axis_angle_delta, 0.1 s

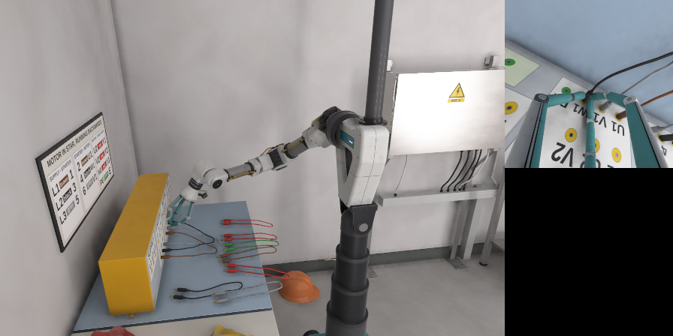R 704 -337 909, 57 0 -83, 1 100 1, 6, tips 0 -14 198, 7 5 197, -2 5 196. Base. Camera 477 1030 1675, -10 -93 -36, -99 11 -3

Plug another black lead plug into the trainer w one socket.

position: 0.8 0.0 0.1; rotation: 0.02 -0.90 -0.43 0.7; gripper: 3.1; thumb: 0.0 2.8 -1.1; index: -2.9 -1.8 -1.6; middle: 2.4 -1.8 -1.5
base: 0.0 0.0 0.0
